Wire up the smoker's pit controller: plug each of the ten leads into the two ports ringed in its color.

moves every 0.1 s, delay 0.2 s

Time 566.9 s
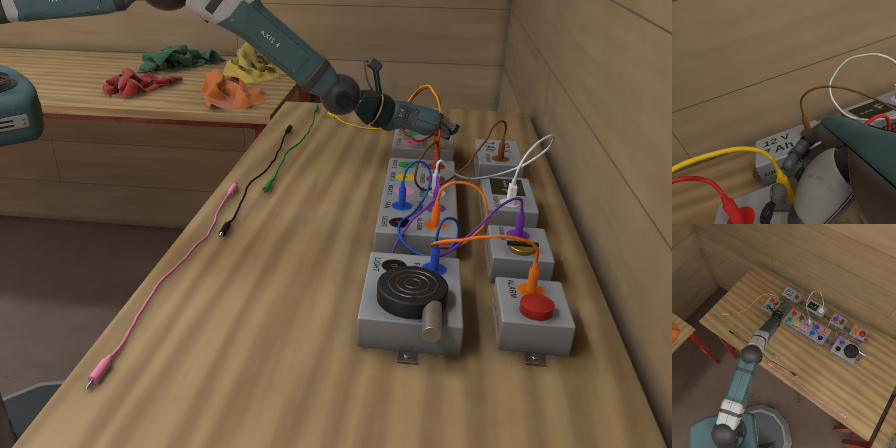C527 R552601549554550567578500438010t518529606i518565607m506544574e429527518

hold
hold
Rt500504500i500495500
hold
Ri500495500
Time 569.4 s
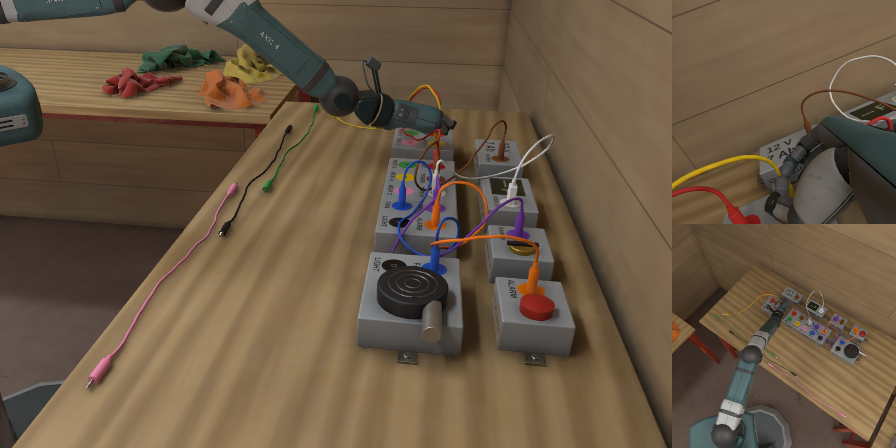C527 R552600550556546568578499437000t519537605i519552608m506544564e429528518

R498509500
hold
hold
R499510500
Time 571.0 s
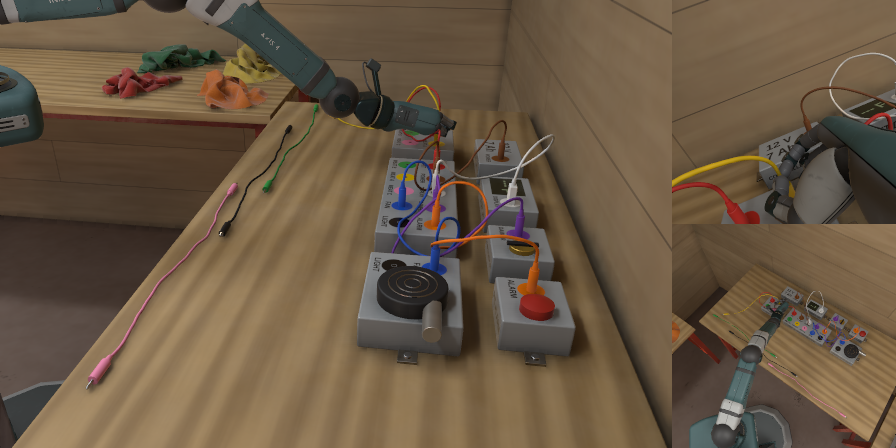C527 R552601550556547568578499437000t519537605i521552608m506545564e429528518

Rt498492502m500500506
Rt499497500i499503500
hold
hold
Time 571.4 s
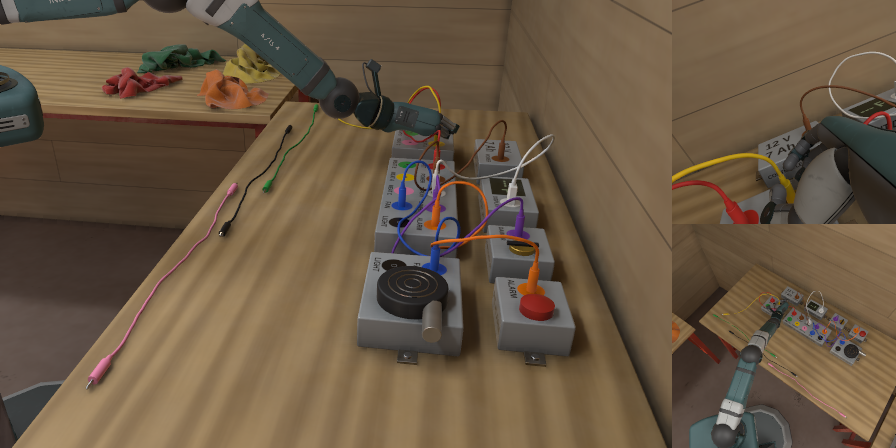C527 R552601550556547568578500437011t517529607i517566608m506543574e429528518

hold
R496496496
R493491491500501500500
R489483487500502500500
R484478485500502500500t500501500
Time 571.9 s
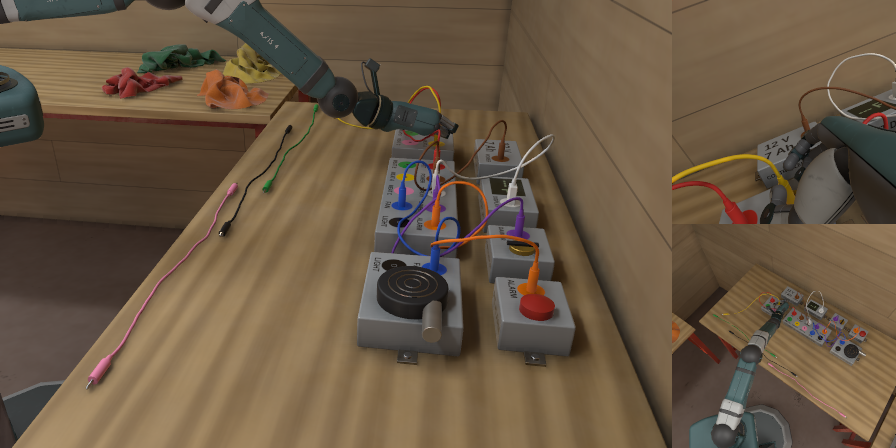C527 R551600549556547568577500437011t517528606i517566607m506543574e429526518

R471477485t500504499i500497499m500500499
R458480486500501500500t500502500i500498500m500501500
R447483488t501504498i501495498m500500499
R442486492t500499500i500500501m500500501
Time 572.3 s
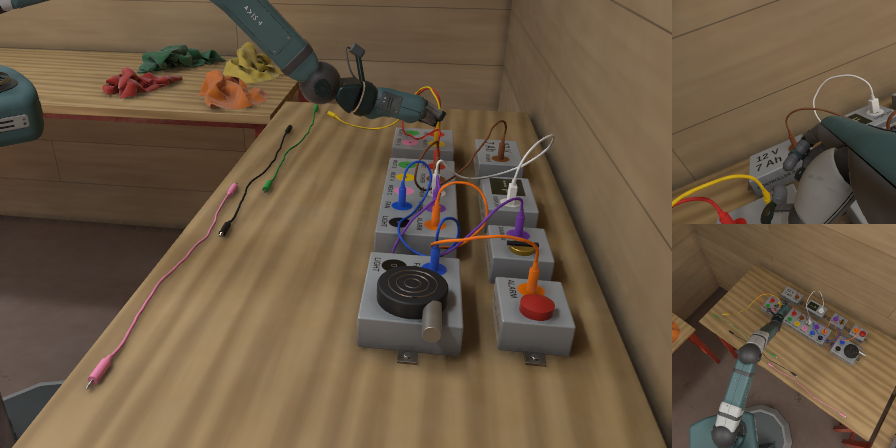C527 R541591542558547567576499435008t517530606i518564607m506543574e425512515

R443493508497496502500t501504499i501496499m500500499
R450501526494492504500t500499501i500501501m500500501
R464510545491488506500t500499501
R476515557490486506500
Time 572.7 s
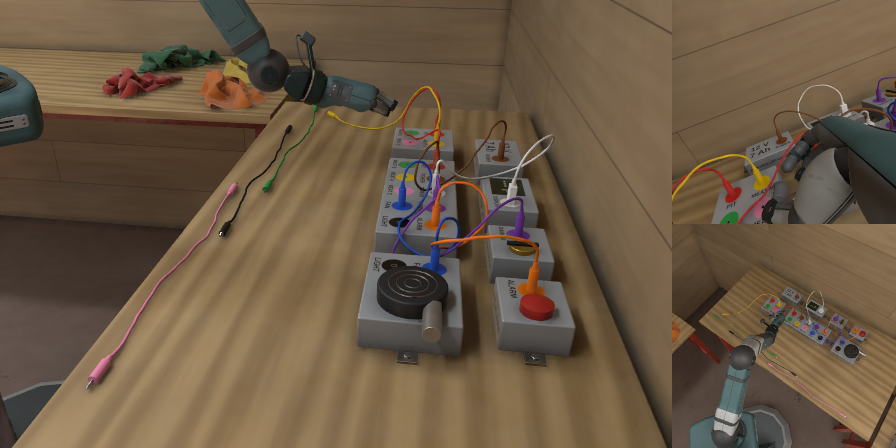C527 R518587541555550567578499437004t518533605i518561607m506543574e416494514

R482518562489484506500
R482518562489484506500
R481518563489484505500
R482517562490484504500
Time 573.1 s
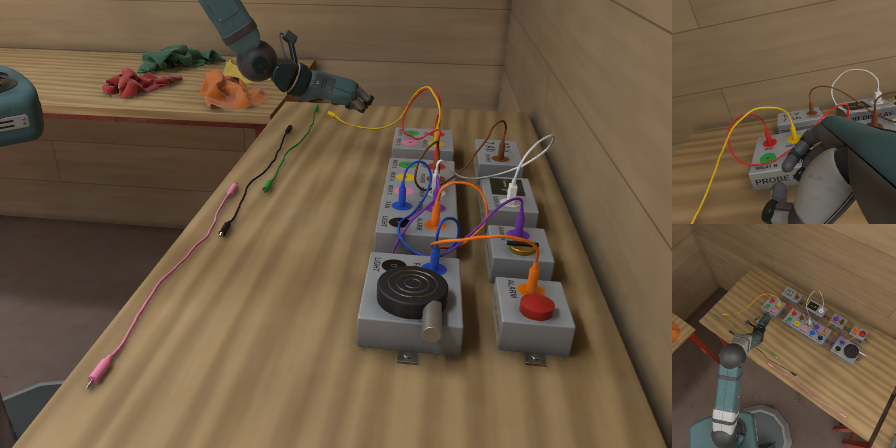C527 R507594564537564568589497454007t518531606i518563608m506543575e412491522

R482518562490484504500
R482518562491485504500
R482517560491485503500
R483515556492486502500
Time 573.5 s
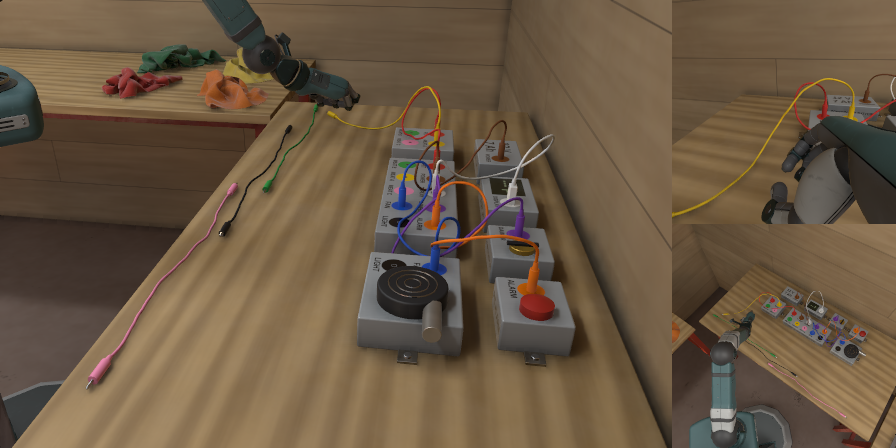C527 R499602589517575563597498476007t518531606i518563608m506543575e411496534

R485513548493488502500
R487512541494490502500
R490509532496492501500
R493506523497494500500
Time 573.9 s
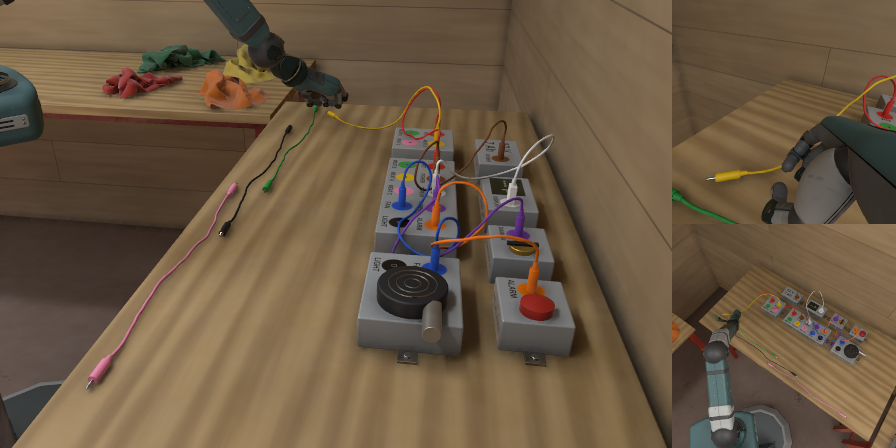C527 R491608611503583556600499495007t518531606i518563608m506543575e410503544

R496503512
hold
hold
hold
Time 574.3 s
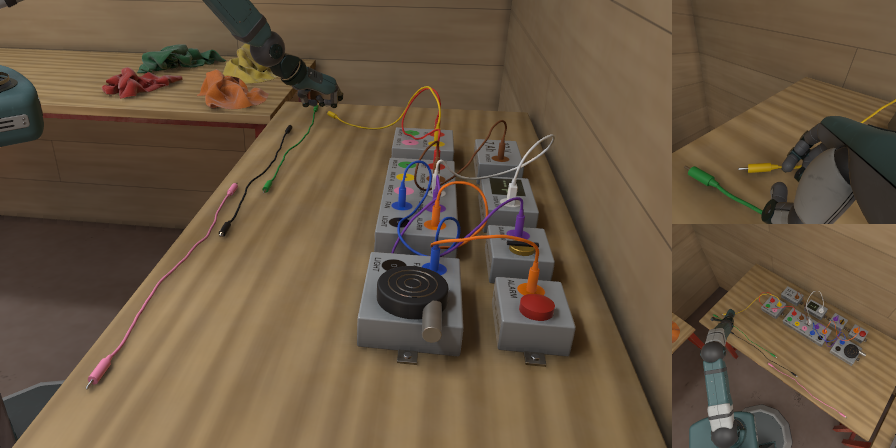C527 R489611619499585553600500502007t518531606i518563608m506543575e409507549

R502501503497497499500
R504502505494494499500
R507504508491492498500
R508504509489490498500
R508504509489488498500
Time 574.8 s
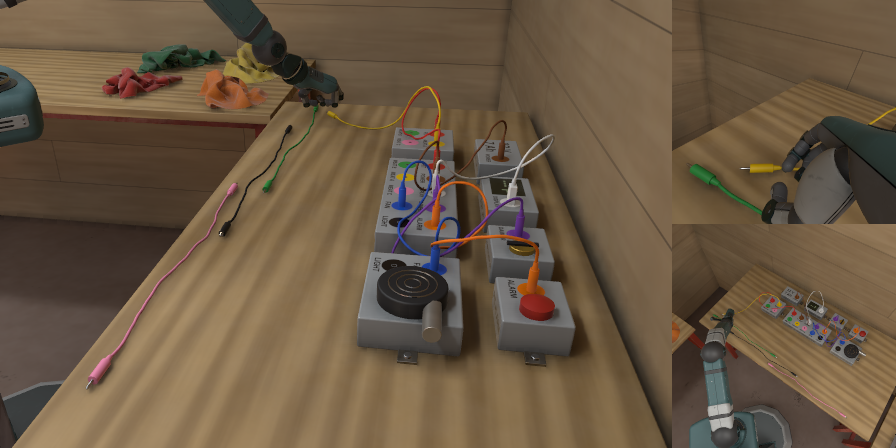C527 R489611620498587549600499507007t518531606i518563608m506543575e409509550

R508504509489488497500
R509505509489488497500
R509504510489488498500
R508506510490488498500
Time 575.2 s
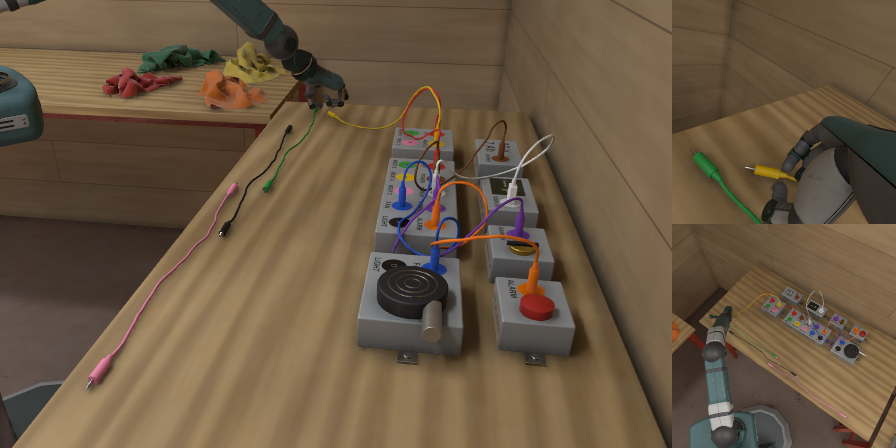C527 R493613623494594534597498523007t518531606i518563608m506543575e411515552

R507509509491489498500
R505512506494493499500
R502514502498497499500
R500512500
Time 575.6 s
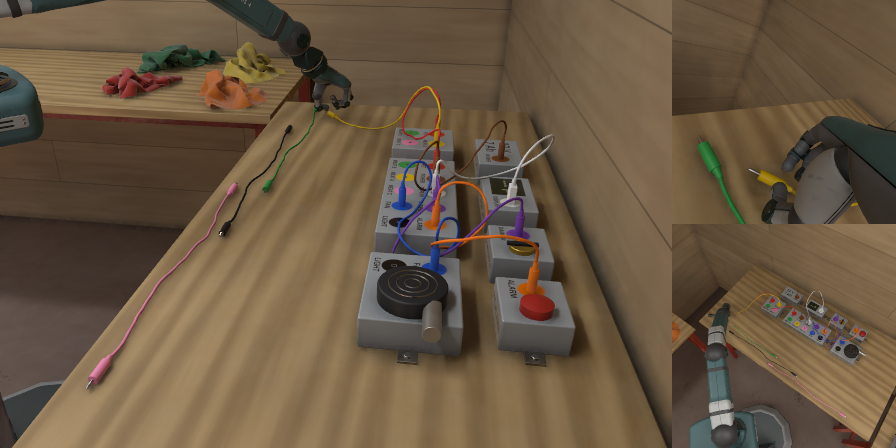C527 R496616626492598518592500540007t518531606i518563608m506543575e412526554

R500508500t500504500i500496500
R500504500t500502499i500498499m500500499
R500502500t500503500i500497500
Rt500501499i500498499
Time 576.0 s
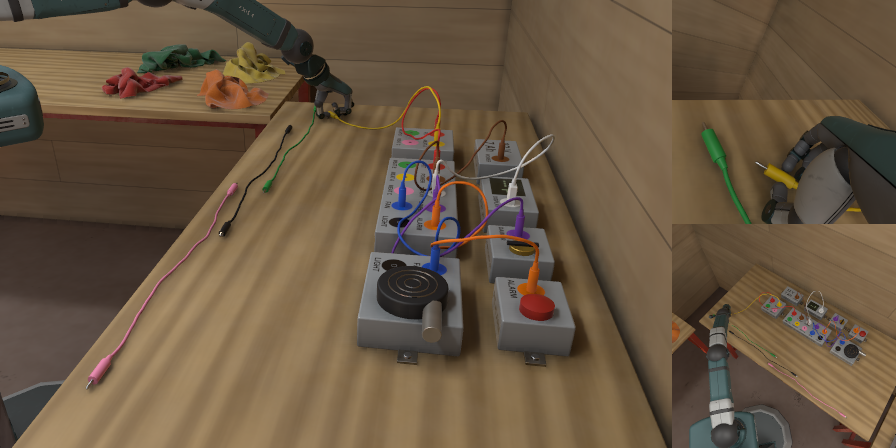C527 R496621627493598516591500542006t518532606i518562608m506543575e413531555

Rt501504498i501495498m500500497
Rt501507497i502493497
R500501500501501500500m500500497
R500501500504505501500t500507498m500500497
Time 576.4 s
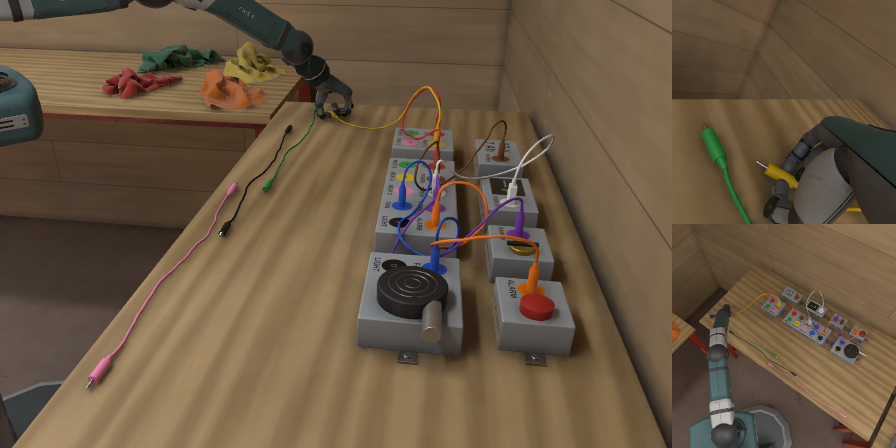C527 R496621627493598516591500542001t518535605i518559606m506543573e413531555

R500501500509509501500i500494498m500500497
R500501499514514501500t500506498i500495498m500500497
R499502499517517502500i500494497m500500497
R499502499520518502500t501504499i501495498m500500497
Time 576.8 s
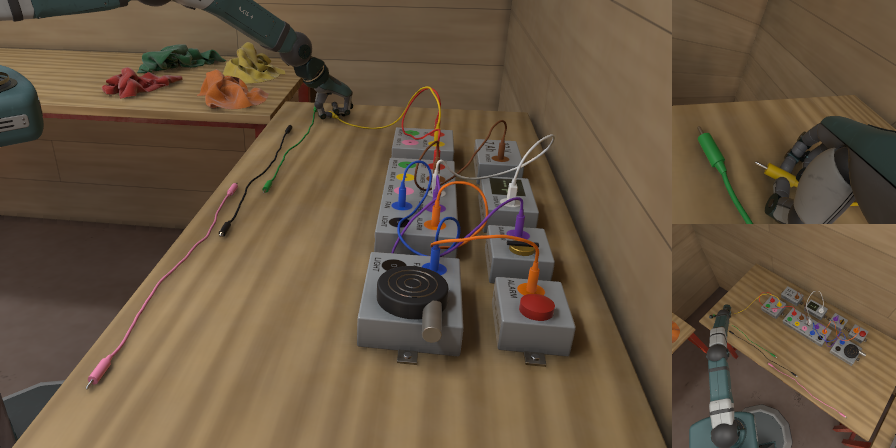C527 R497621627493597522593498536000t518536605i519558607m506543569e413530554

R499503499522518503500t501502500i500496499m500500497
R499503499522517503500t501501500i500497499
R500503499521516503500i500498499m500501498
R500503499518513503500t500500501i500499499m500501500
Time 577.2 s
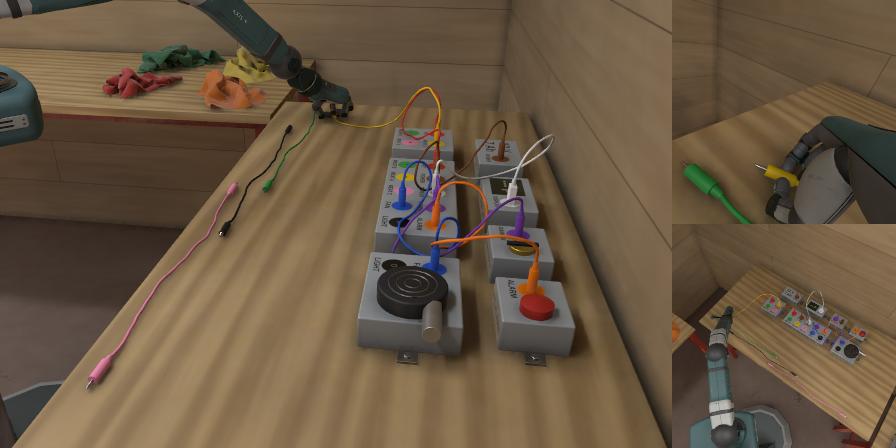C527 R497621628500587549599495510000t518536605i519558607m507543565e413525554

R500503500515510503500t500501500i500498499m500500502
R500501500t500504499i501496498
R500499500503502501500t500507497i501493497m500500501
R500494500m500501499
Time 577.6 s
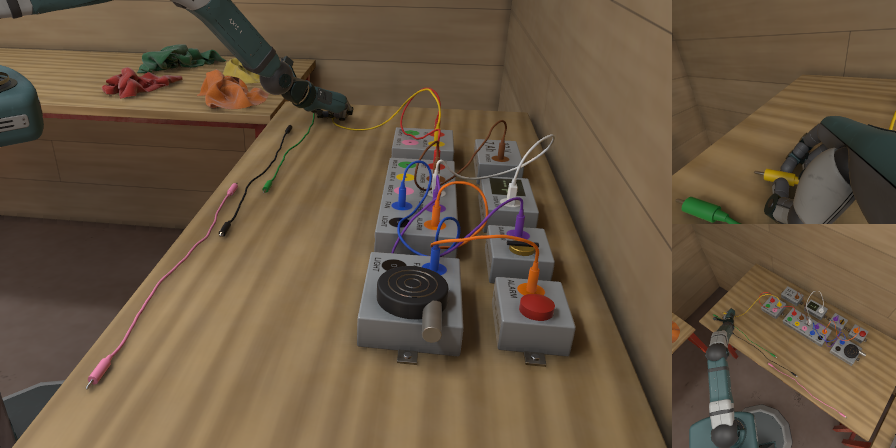C527 R497621629507571570600499490001t518535606i518558607m507544564e413526554

R500489500t501508497i502493497m500501498
R500483500t501506497i501494497
R501481500t501504498i501496498
R500487500t500503499i500497499
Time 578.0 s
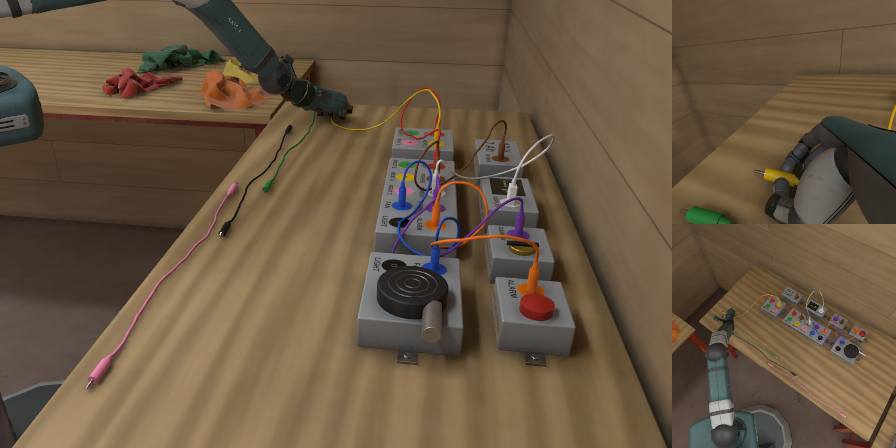C527 R497619629508570571599500489000t518536606i519558607m507545564e413524553

hold
R500499500
hold
hold
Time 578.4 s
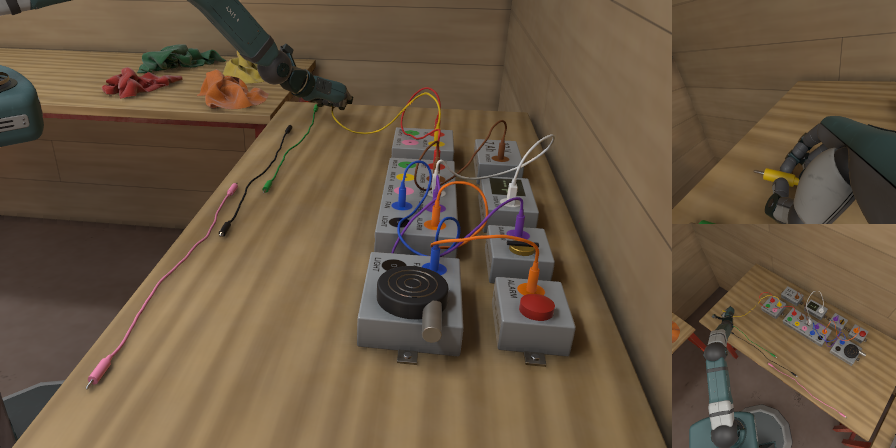C527 R497613629508570571599500489000t518536606i519558608m507545563e412520553

hold
R500490497t501504498i501496498
R501477495499500499500
R502463492i501495498
R503454490499500499500m500500499
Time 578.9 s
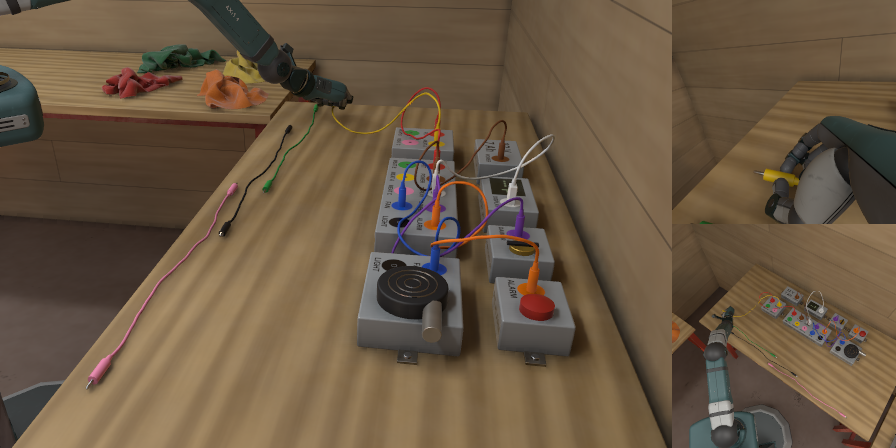C527 R497612628508570571599500489000t518536606i519558608m507545563e412518552

R503445487498500498500t500505498
R504442482497500498500
R507447469495500497500i500495497
R510460456493501495500t501506497
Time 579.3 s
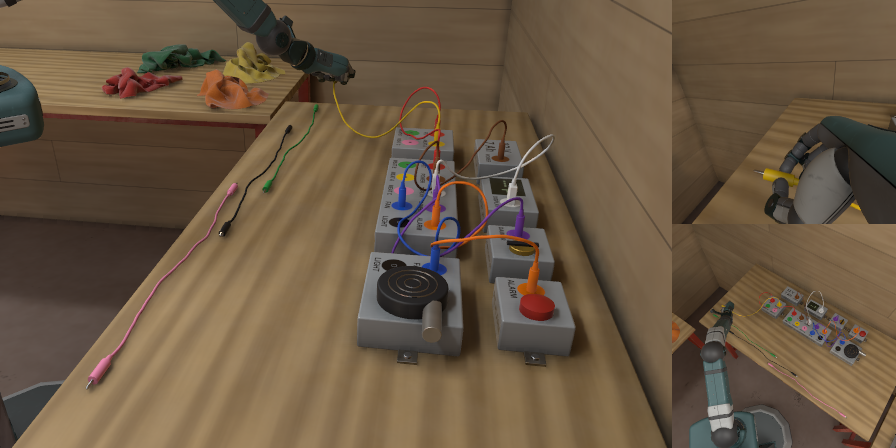C527 R498594624510571570599498488000t518536606i519558608m507545563e408504548

R513476446491501494500
R515489440490501494500t501507497i501494497
R515496438490502494500i501493497
R515497437490502494500t501508496
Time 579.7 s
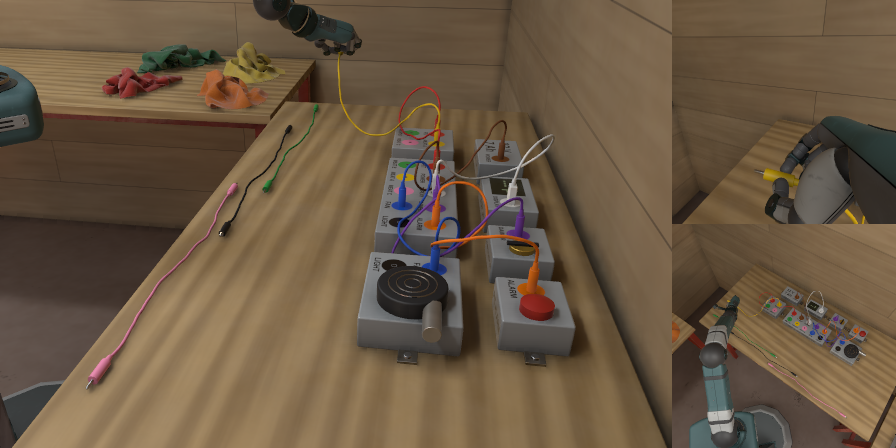C527 R502576607516576563599490488000t518536606i518558608m507545562e404490538

R515496437489502494500i502493496
R515496437487501494500i502492496
R516495437484499493500
R516495439481497493500
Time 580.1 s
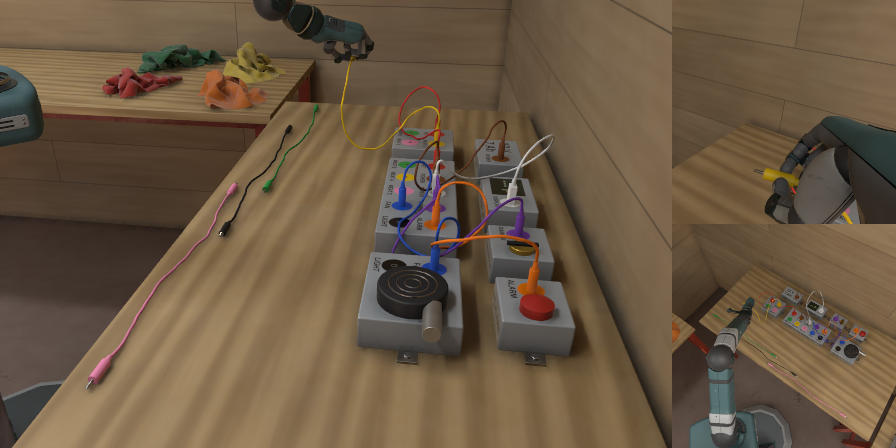C527 R509575580524583551597479487000t518536606i518558608m507545562e404484527

R516493445477494492500
R514492451474491492500
R514492455473490492500
R514493456472489492500
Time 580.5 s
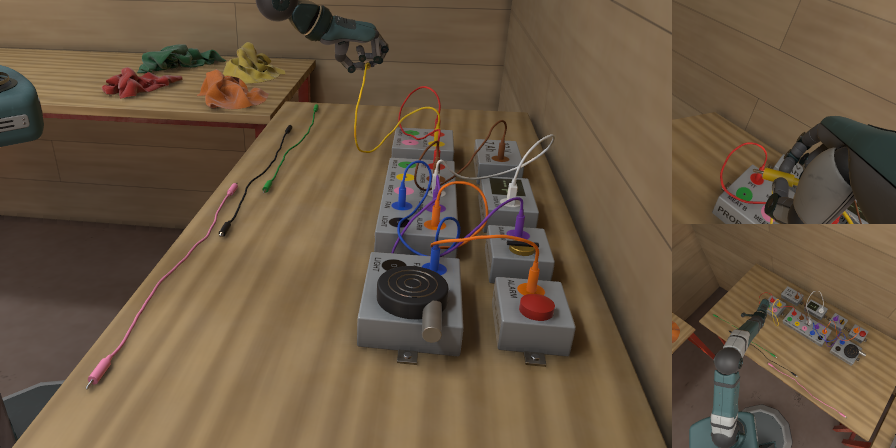C527 R516573555532590528594466499000t518536606i519557608m507545562e405482519

R513494458472489493500
R512495459472490494500
R512495459472490494500
R512496460472490494500
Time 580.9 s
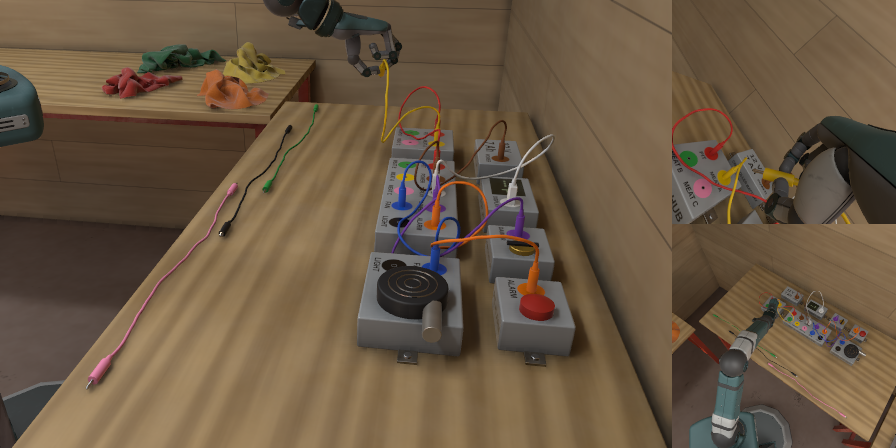C527 R522570535541591497588461528000t518536606i519557608m507545562e405481513

R512498460471490495500
R511503461472490496500
R509523467475491497500
R507544473480493498500
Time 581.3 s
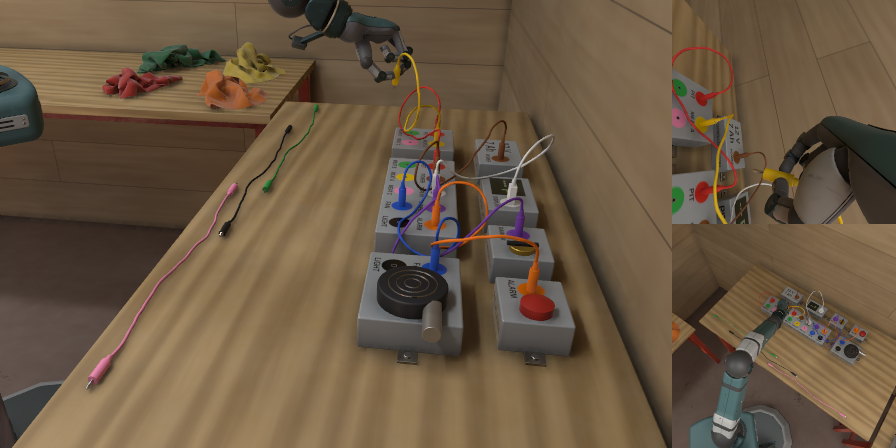C527 R527568518551580469578472555000t518536606i519557608m507545562e407482509

R505552481486496498500
R503547488492497499500t501506497i500495497
R501535494495498499500t501504498i500497498
R501525496497499499500
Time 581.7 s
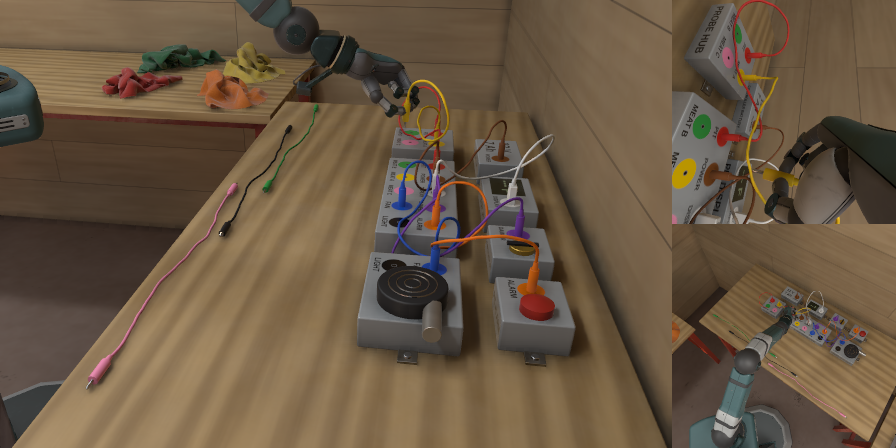C527 R531582506558566452571488569000t518536606i520557608m507545562e414491506

R501513498m500500501
hold
hold
hold
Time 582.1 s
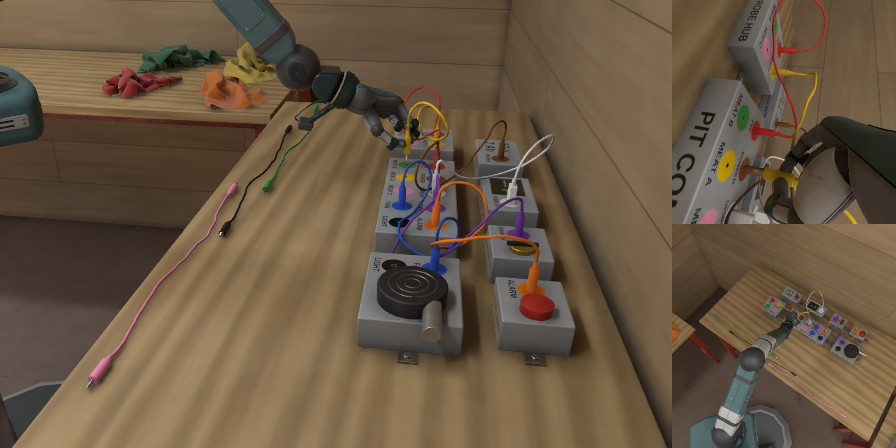C527 R532593503559563450570490571000t519536606i519558608m507545563e419498505

R500506500499499501500i500496498
R500512500497499502500m500500499
R500515500497498502500t500505498
R500513501498499501500i501495498
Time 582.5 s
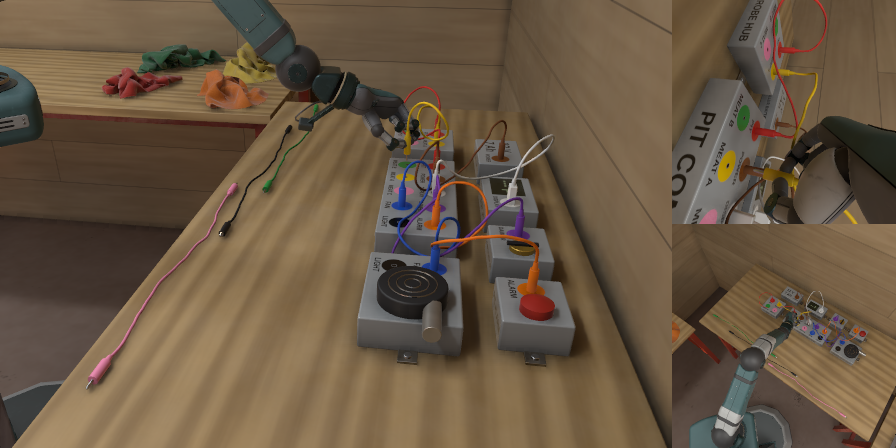C527 R532594504559563450570491571000t519536606i519558608m507545563e420498505

R499510501
R500507500
R500505500t501505497
R500504500t501506497i501495497
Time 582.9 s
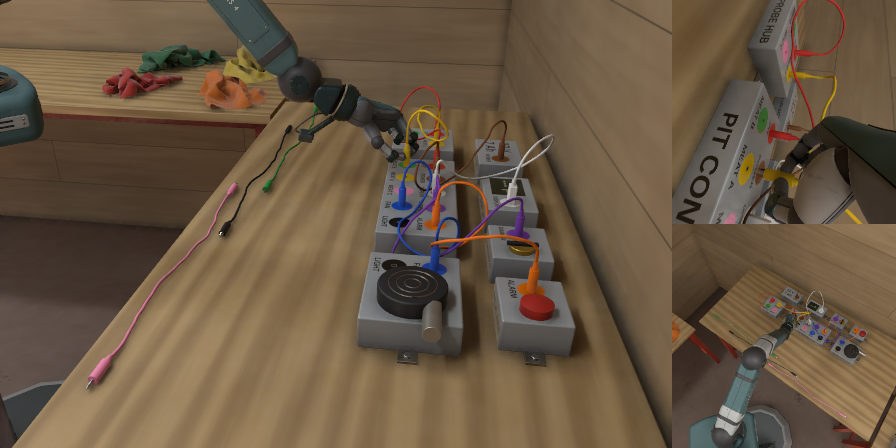C527 R532600504559563449568495573000t518536606i518558608m507545562e421502505

R500504500
R500504500
R500503500
hold
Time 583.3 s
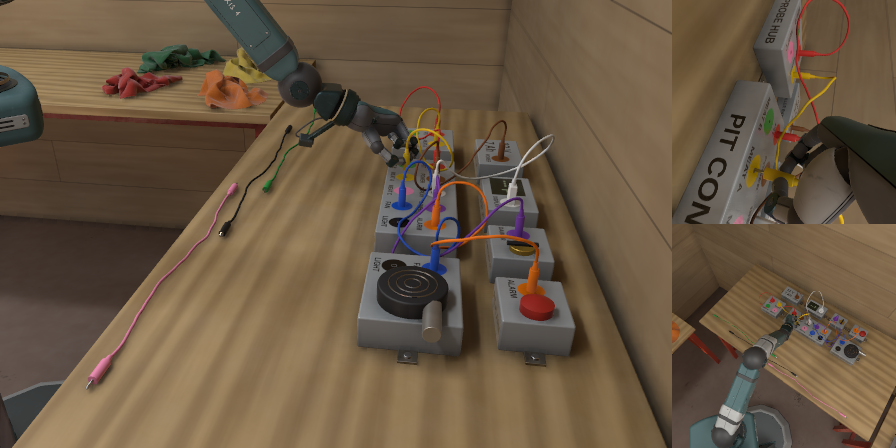C527 R532602504559563449569495573000t519536606i519558608m507545562e422503505

Ri501494497
Rt501507496i501493496
R500502500t501510495i502491495
R500503500t502513493i503488493
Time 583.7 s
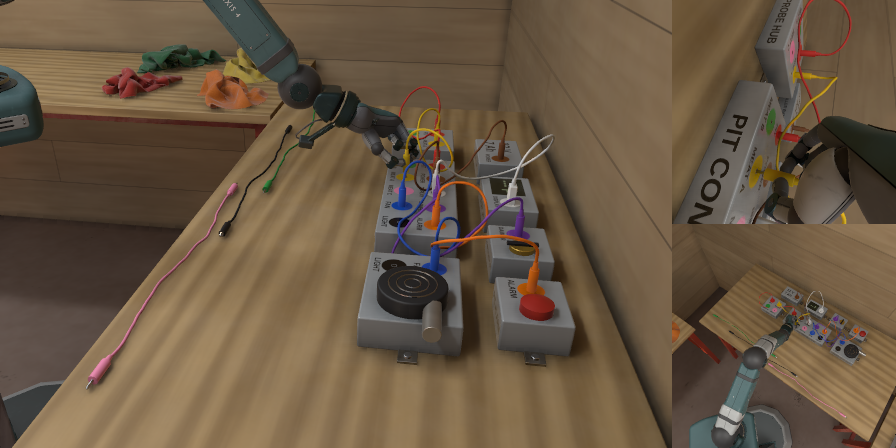C527 R532602504559563449569494573000t518536606i519558608m507545562e422503505

R500504500t502514492i503487492
R499506500
R499506499
R500505499t502511494i502490494
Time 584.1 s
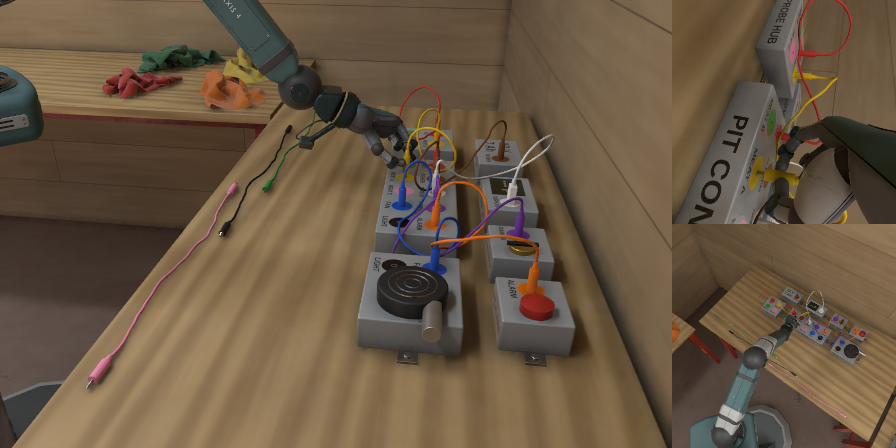C527 R532603504559563449568494573000t517537606i524558608m507545562e423504506

R500506499t502512493i502489493
R500506499t503513493i503487493
R500505499t503514492i503486492
R500505501
